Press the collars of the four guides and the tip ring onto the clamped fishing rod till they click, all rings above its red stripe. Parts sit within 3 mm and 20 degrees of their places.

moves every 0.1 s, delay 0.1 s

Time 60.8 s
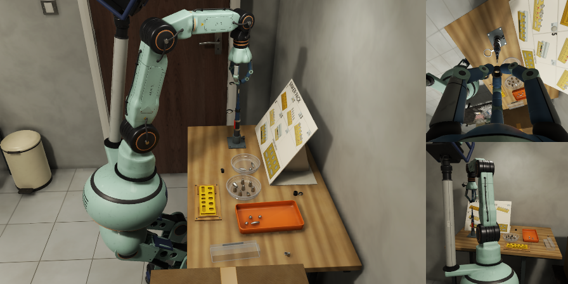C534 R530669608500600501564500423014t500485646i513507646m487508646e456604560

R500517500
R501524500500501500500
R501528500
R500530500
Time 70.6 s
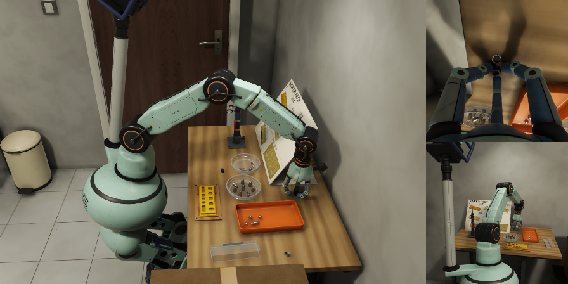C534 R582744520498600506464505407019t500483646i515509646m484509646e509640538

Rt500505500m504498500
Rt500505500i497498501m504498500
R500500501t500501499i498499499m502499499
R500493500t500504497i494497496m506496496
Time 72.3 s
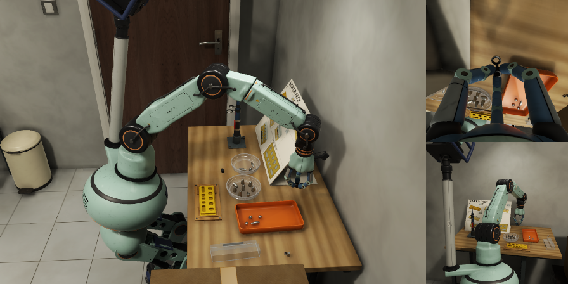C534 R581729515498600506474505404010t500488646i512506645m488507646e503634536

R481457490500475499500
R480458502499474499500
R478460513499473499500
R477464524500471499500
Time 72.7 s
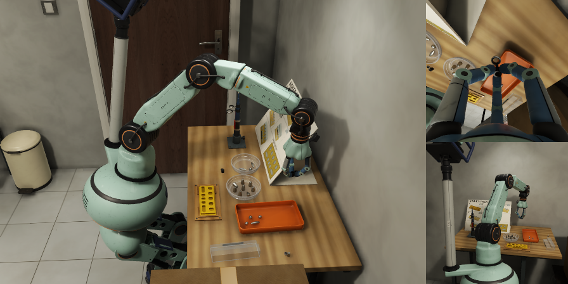C534 R572709510498600505516505401010t500488646i512506645m488507646e494624537

R477467532500469499500
R478472538499468499500
R479476542499468500500i488496494
R481479545500468500500
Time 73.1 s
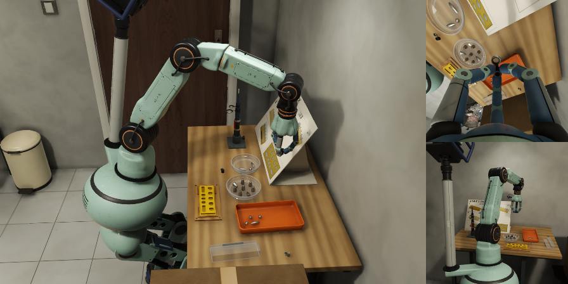C534 R562694523499600503558503419010t500488646i512506645m488507646e480614546

R482481546500467500500
R482483545500468500500
R482484546500468500500
R482484547500467500500
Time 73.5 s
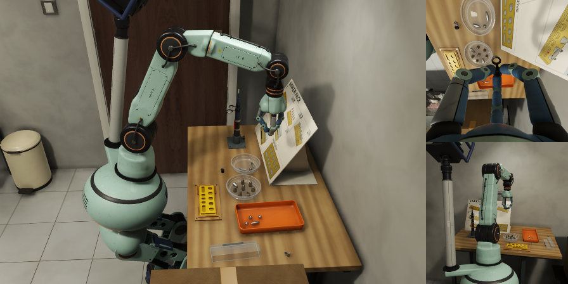C534 R555686540499600501587502451010t500488646i512507645m488507646e469608553

R483483547500467500500
R483483547500468500500
R482483548500468501500
R482483547500469501500
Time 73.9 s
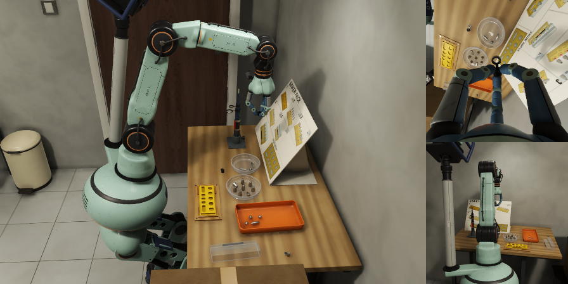C534 R547679561499600499600501499010t500488646i512507645m488507646e460605556

R482483548500469501500i489494494m511494494
R482484548500470501500
R482485549501472501500
R482487548501474501500
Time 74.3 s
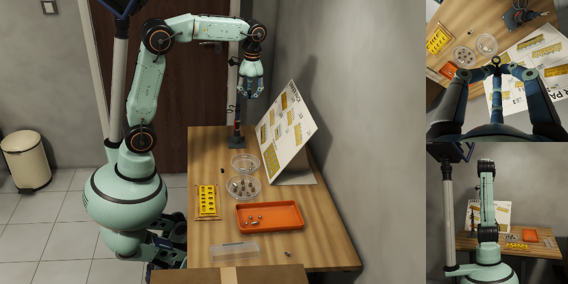C534 R538671584499600497586502550010t500488646i512507645m488507646e456604557

R483492544500477501500
R487500533500482501500
R493507521501488501500
R497506510
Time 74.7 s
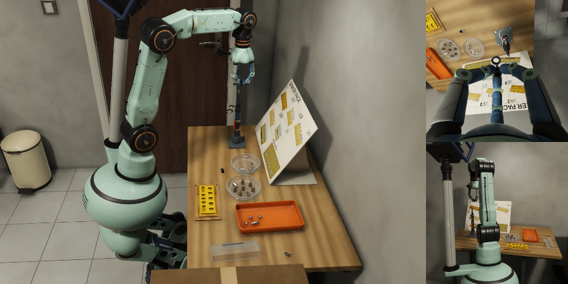C534 R531667603499600496564504577010t500488646i512507645m488507646e456604559

R499502503501499500500
hold
R500500500
R500502501
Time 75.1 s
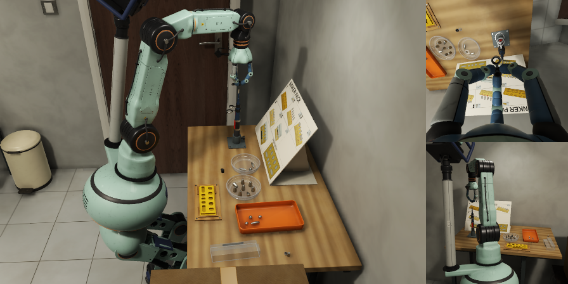C534 R530669606499600497560503580010t500488646i512507645m488507646e456605560

R501509504
R501517507500499501500
R501524506
R501528503
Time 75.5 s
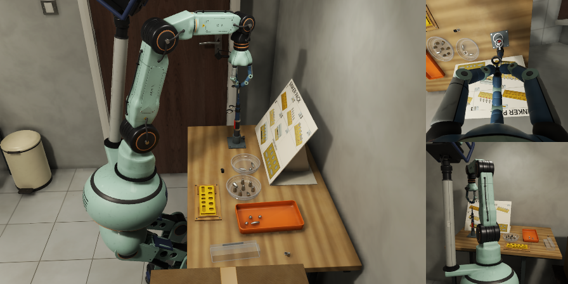C534 R530673607498600497560503580010t500488646i512507645m488507646e458605561

R500527501501500500500
R500521500
R500511500
R500503500
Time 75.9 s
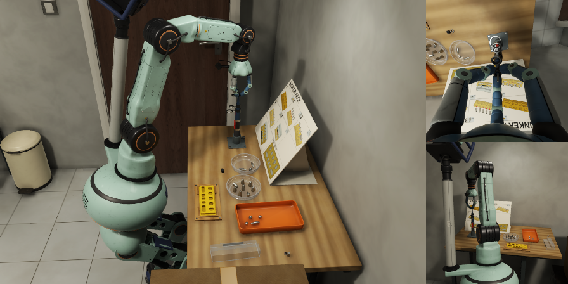C534 R530684608498600498559503580010t500488646i512507645m488507646e459606562

hold
hold
R500501500t500513493i481491489m518490489
R500504500t500520488i474486481m525485481
R500505500i473486480m526485480
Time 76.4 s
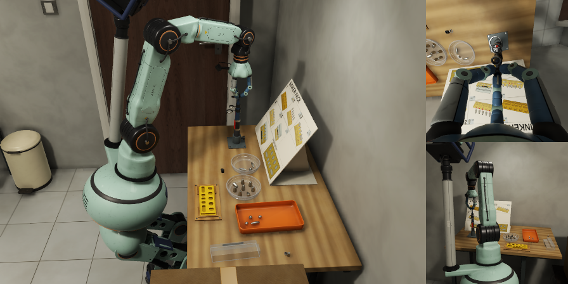C534 R530685608498600498559503580010t500488645i512507645m489507645e459606562

R500505500
R500506500
R500505500
R500505500i473488481
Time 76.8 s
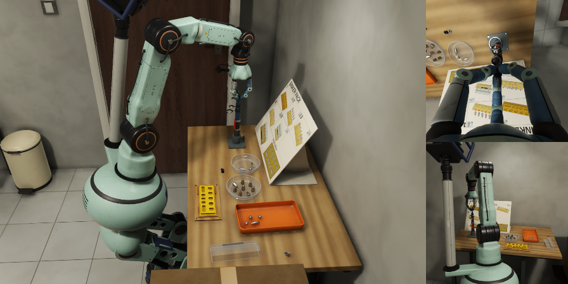C534 R530687608498600498559503580009t500489645i512505645m489507645e460606562

R500505500
R500505500
R500505500
R500505500
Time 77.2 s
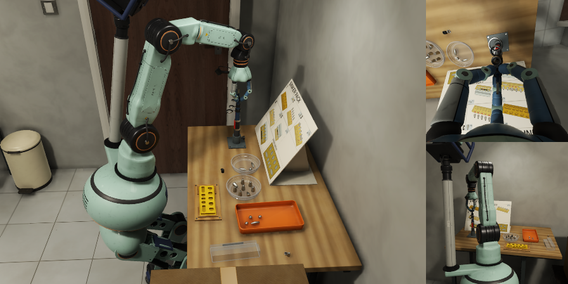C534 R530689608498600498559503580009t500489645i512505645m489507645e460606562

R500506500
R500505500i473489481m526485480
R500505500
R500506500
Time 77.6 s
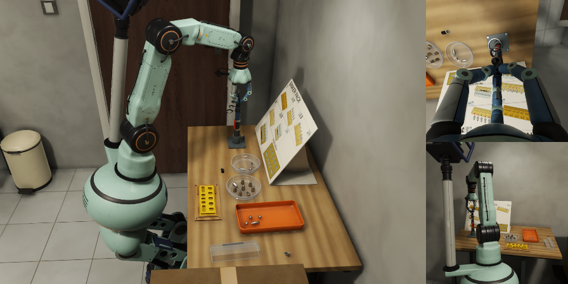C534 R530691608498600498559503580009t500489645i512505645m489507645e460606562

R500507500
R500508500500500501500
R500509500i472490481m526485481
R500509500
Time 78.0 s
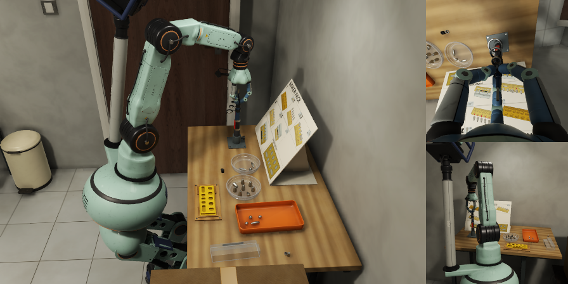C534 R530691608498600498559502580008t500490645i512505645m489507645e460606562

R501500500500500500500
Rt500519488i475487482
hold
hold
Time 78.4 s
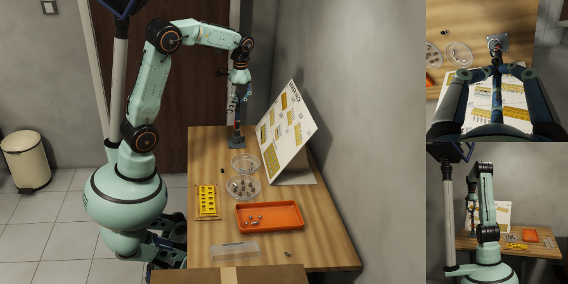C534 R530691608498600498559502581008t500490645i512505645m488507645e460606562

hold
hold
R500499500
R500498500
Ri473489481
R501498500
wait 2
R500499500t500510495i485494492m514492492
R500500500t500499500i499500500m501500500
Rt500498500i502501500m498501500
R500497500499500501500t500498500
R500487500
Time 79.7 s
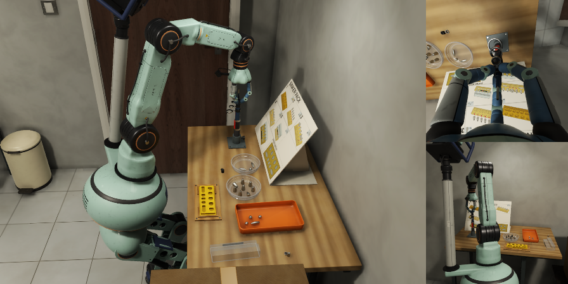C534 R530691608498600498559502580012t500487645i514505646m487508646e460606562

R501476501500500500500
R501463501t500498500
R501455500500501500500t500497501i501502501m499501501
R499458497500505500500t500496501i501503501m498501501
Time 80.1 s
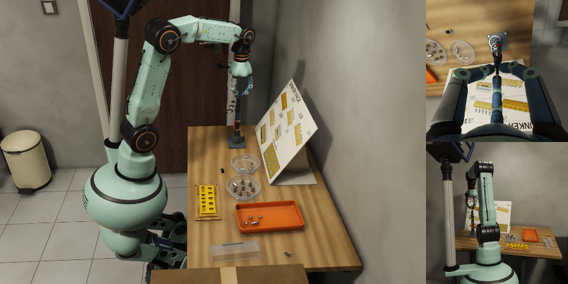C534 R530683608498600498559503580014t500487645i514505645m486508645e459605561

R497464492500509500500i501503501
R492482481500511500500i501502501
R488500472500513500500i501502501
R486515467500515500500t500499500
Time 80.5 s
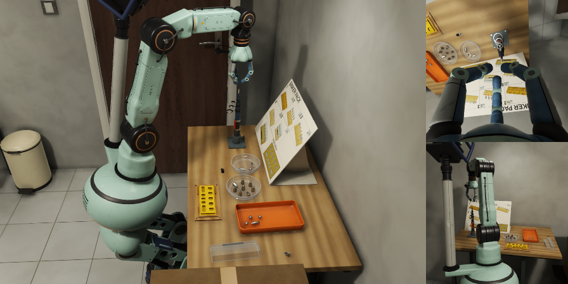C534 R529666604498600498568502573019t500483646i515508646m485509646e455604559

R486525467499517500500
R488531469499518500500
R490533471500518499500
R491532472500517499500
